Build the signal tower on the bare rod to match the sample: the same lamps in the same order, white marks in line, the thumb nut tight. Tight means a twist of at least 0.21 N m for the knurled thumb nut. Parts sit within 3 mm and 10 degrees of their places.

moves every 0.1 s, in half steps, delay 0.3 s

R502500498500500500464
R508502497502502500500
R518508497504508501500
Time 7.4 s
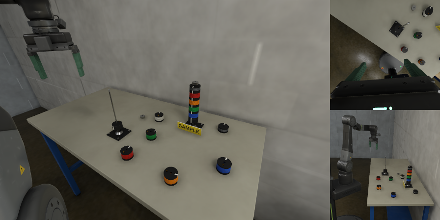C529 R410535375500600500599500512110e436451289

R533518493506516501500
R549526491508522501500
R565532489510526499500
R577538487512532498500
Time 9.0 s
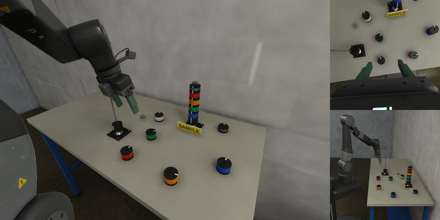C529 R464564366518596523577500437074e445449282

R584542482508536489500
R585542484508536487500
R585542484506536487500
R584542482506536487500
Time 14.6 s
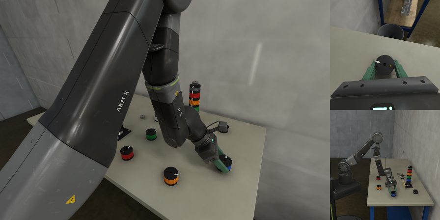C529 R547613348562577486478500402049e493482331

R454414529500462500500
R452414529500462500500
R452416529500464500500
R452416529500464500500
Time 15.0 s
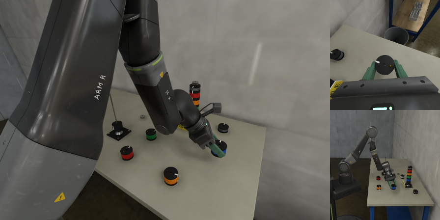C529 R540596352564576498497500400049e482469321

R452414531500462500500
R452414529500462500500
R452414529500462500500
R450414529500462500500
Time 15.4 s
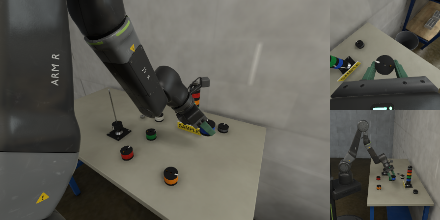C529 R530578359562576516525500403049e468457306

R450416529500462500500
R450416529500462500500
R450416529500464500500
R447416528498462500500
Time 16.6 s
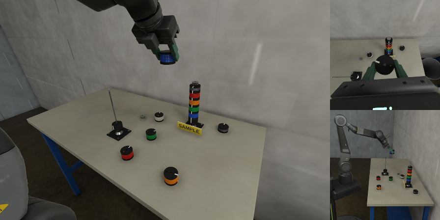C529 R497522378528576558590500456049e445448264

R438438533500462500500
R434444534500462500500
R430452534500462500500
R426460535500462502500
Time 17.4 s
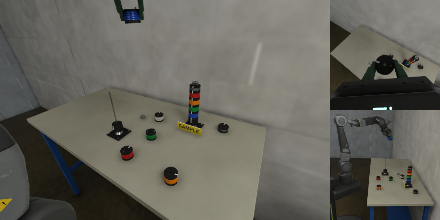C529 R469494392492577564599500512049e446448266

R423516537500464502500
R430526532500464502500
R441536525500462500500
R450548519500462500500
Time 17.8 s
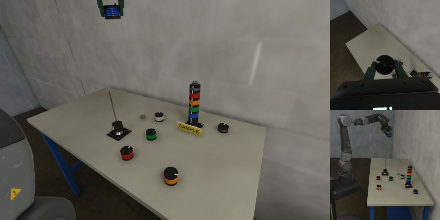C529 R450491401474577558591500541049e447448275

R462558514500462502500
R469566509500462500500
R478576503500464500500
R486586500500464500500
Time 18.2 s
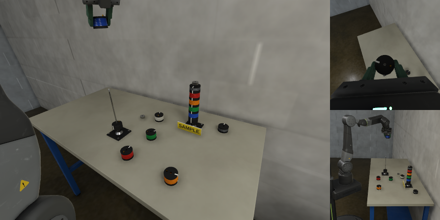C529 R438498406461577550578500562049e446450286

R491592495500462500500
R495596493500462500500
R499598492500464500500
R499596492500464500500
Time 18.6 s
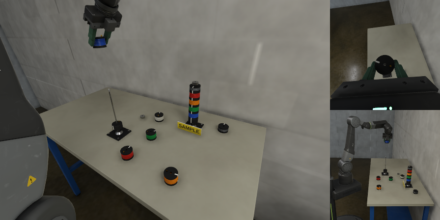C529 R431516409447577535555500584049e447452297

R499586492500470500500
R499574494500478500500
R499558494500486500500
R499542496
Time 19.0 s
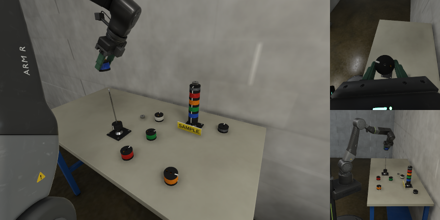C529 R430538407439577519529500596049e449457311

R499520496
R500504498
R500498498
hold
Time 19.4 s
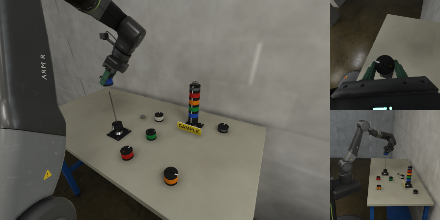C529 R430552407437577511518500598049e450461319

R500500498
R500508498
R500518498
R500522498
R499520496
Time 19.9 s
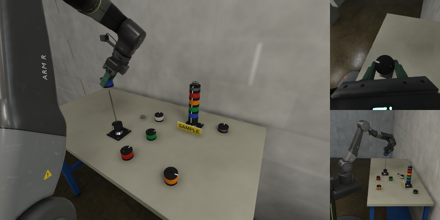C529 R430552407437577511518500598049e450461320

R499528496
R500540498
R500560498
R502574498
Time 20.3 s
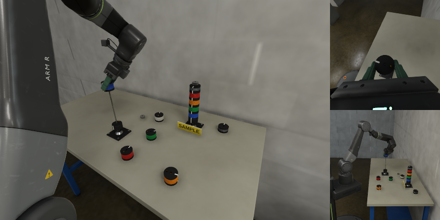C529 R430557407437577511518500598049e450462322

R500580498
R500580498
R500582498
R500580498
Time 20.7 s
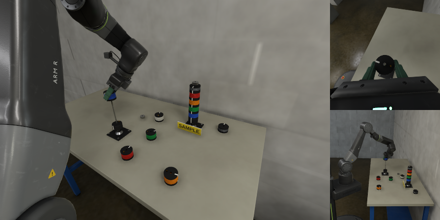C529 R430568407437577511518500598049e451466328

R500574498
R500564498
R499546496
R500528498
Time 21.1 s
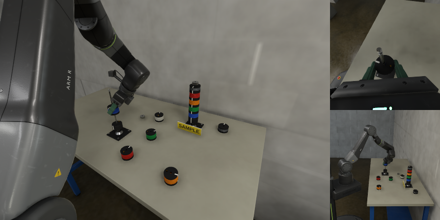C529 R430586407437577511518500598049e452474338

R500518498
R500516498
R500510498
hold
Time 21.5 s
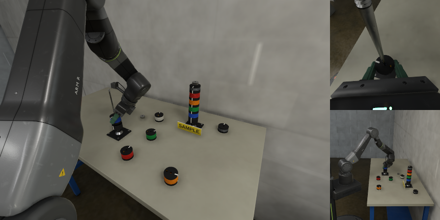C529 R430599407437577511518500598049e452479344

hold
R500502498500500500525
hold
hold
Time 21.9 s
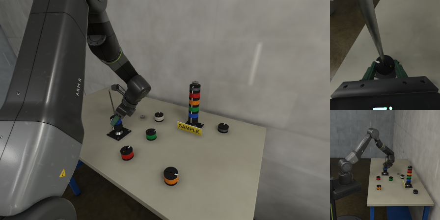C529 R430601407437577512518500598049e453481345

hold
hold
hold
hold
hold
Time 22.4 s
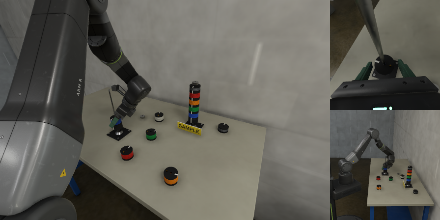C529 R430602407437576512518500598074e453481346

R510486497
R521474495
R535462491
R549458487
R568472482
R584494480500502500500
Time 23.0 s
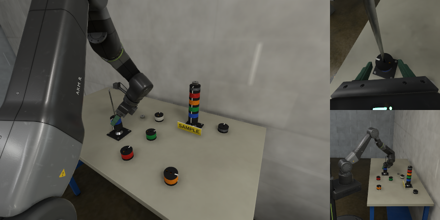C529 R434598406437576512518500598074e454479344

R592510479500504500500
R594520476
R593524474500502500500
R591524475
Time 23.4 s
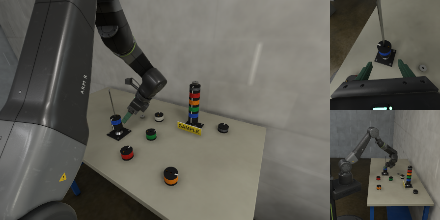C529 R450594403437576513519500598074e461476340

R585522476500502498500
R574520481500504498500
R555514486
R537510489
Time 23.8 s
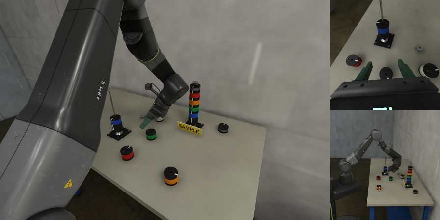C529 R471599398437576514521500598074e474480340

R517502493
R504498497500500500500
hold
hold
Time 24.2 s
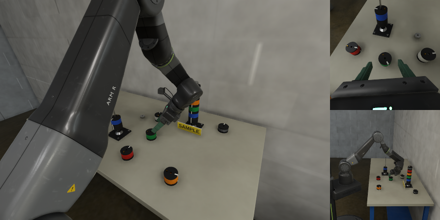C529 R482602395437577514522500597074e482484340

R492508499
R486520500
R480530503
R474538504
R470542504
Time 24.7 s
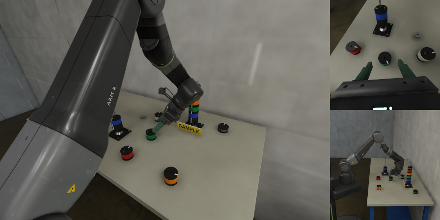C529 R481603395437576514522500597074e482484341

R472540504
R478532501
R484522500
R492510499
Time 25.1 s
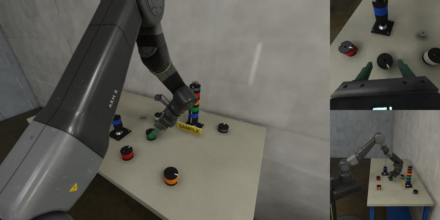C529 R476611396437576514522500597074e481489345

hold
hold
R498498498500500500460
R498498498500500500460
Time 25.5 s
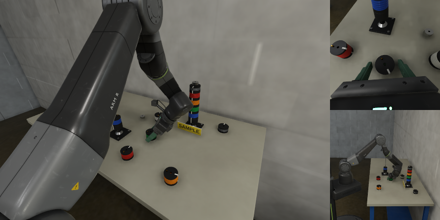C529 R473617397437576514522500597074e480492348

R500498498500500500460
hold
R498500498500500500460
R498500498500500500460
R498498498500500500490
R498498498500500500490
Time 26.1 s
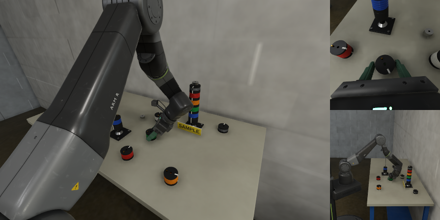C529 R473617397437576514522500597050e481492348

R498498498500500500490
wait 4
R500482498
R500464500502502500500
R496446501502510500500
R492436501500520500500
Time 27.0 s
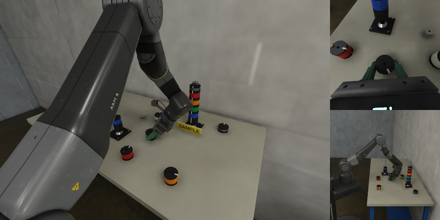C529 R473617397437576514522501597049e480492348

R493430505500528500500
R491432505500534500500
R491436505500536500500
R491436505500538500500
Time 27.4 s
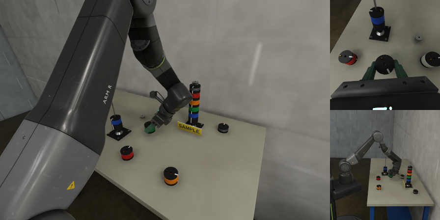C529 R472604398439576521533500594049e478484342

R493436505500538500500
R493436505500536500500
R493436505500536500500
R493436505500536500500
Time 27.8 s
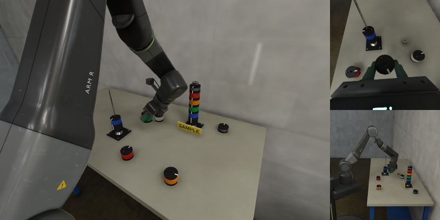C529 R471592399446576535555500584049e472472331

R492436503500536500500
R492436503500536500500
R492436503502538500500
R492438503502538500500
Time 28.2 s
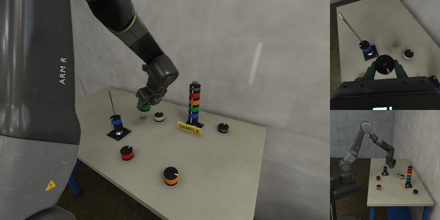C529 R470577401460577550578500562049e464462318

R492440503500536500500
R492442503498536500500
R490442503500538500500
R488444502500538500500
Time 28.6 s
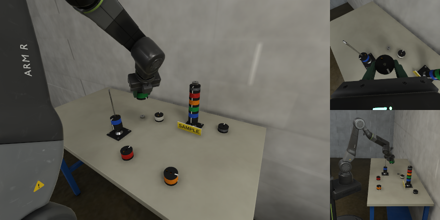C529 R468563402475576560593500538049e456455305

R486446502500538500500
R486448502502538500500
R482452505502538500500
R479456505502538500500
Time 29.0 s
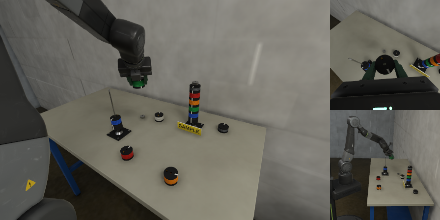C529 R466551403493577563599500511049e449451294

R477460505502538500500
R472466504500538500500
R464476505500538500500
R454486507502538500500
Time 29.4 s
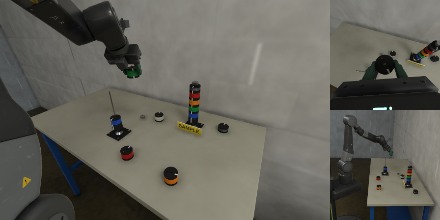C529 R462541404512577563598500482049e445450288

R449496507502536502500
R448504505500536502500
R448512505500538500500
R448516505500538500500
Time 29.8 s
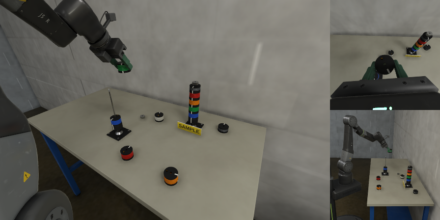C529 R453536405529576558589500455049e442450289

R452524505500536500500
R456532504500536500500
R460540504500534500500
R466546501500528500500
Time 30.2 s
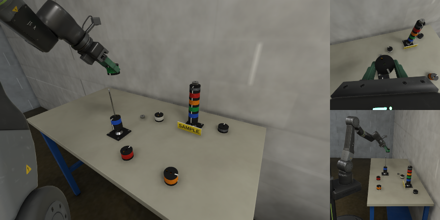C529 R443539406543576549575500434049e435453298

R482544499500516502500
R496536499
R502518498
R502504498
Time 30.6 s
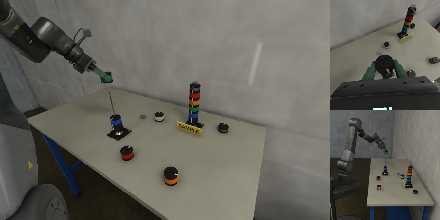C529 R433549407554576536555499417049e427458310

hold
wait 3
R504500497
hold
hold
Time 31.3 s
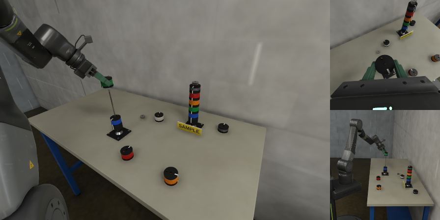C529 R433552407554577535555500416049e425460312

hold
R501506496
R501516496
R502520498
R502522498
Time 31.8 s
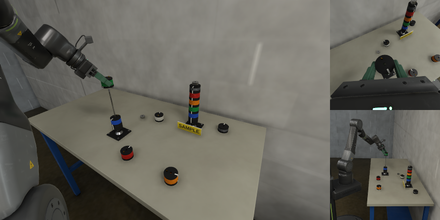C529 R433553407554577535555500416049e425460313

R502530498
R502544498
R502562498
R500574498
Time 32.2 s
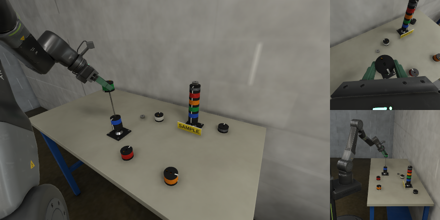C529 R434557407554577535555500416049e424461314

R500580498
R502580498
R502572498
R499562496
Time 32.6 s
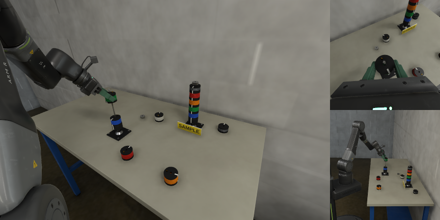C529 R434573407554577535555500416049e422465321

R499544496
R502528498
R502518498
R500514498
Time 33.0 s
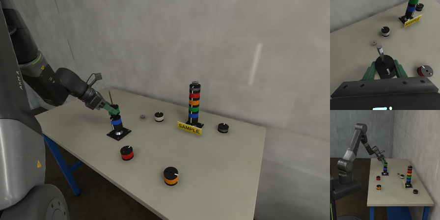C529 R433588407554577535555500416049e418472330

R500508498
hold
R502502498500500500500
hold
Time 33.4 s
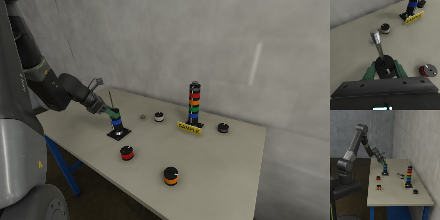C529 R433592407554576535555500416049e417475333

hold
R502502498500500500526
hold
hold
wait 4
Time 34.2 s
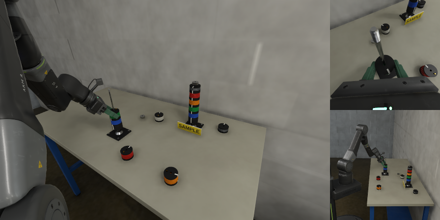C529 R433592407554576536555500416050e417475333

hold
R491486493
R482470486
R474454473500498500500
R476444459500496500500
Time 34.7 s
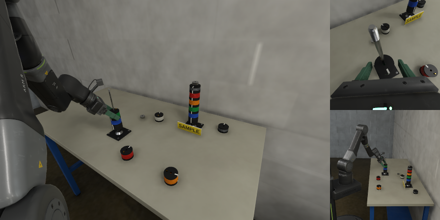C529 R433592407554576535555500416075e417475334

R493444440500488500500
R517448423500480500500
R532452415500476500500
R538456412500474500500
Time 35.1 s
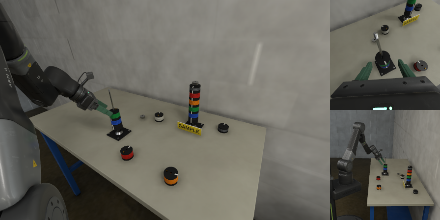C529 R428582400553576537557500418075e416469325

R537460410498474500500
R537460410498474500500
R536458412500474500500
R536458412500474500500
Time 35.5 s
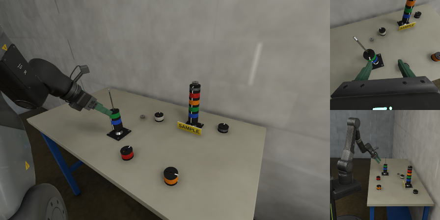C529 R434573384546576546570500429075e427457305

R537458410500474500500
R537460410500474500500
R538462412498474500500
R534470424498478500500
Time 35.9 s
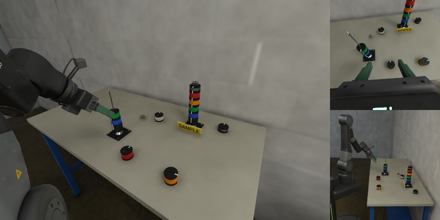C529 R443563362535576555585500447075e441449280

R518484459500488500500
R505496491
hold
hold
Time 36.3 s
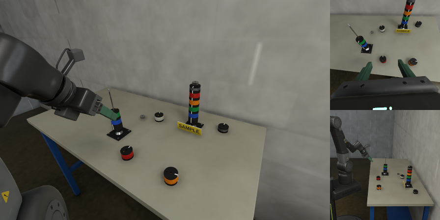C529 R450555344524576560593501463075e457451246

hold
hold
hold
R499502504
hold
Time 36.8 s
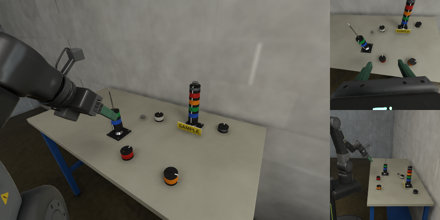C529 R450555344524576560593500463075e458452244

hold
hold
R506504501494496501500
R515510504490492501500
R525518508484486504500
